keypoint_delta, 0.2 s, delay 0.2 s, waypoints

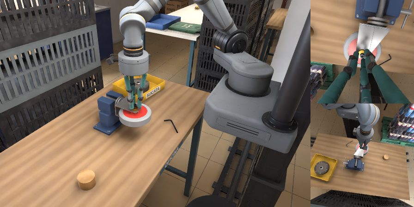R -65 478 718, 0 100 0, -37 0 93, 19. Base. Camera 649, 1 55 83, 100 -2 0

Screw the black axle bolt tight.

R500500500506501498494501502 B500499500
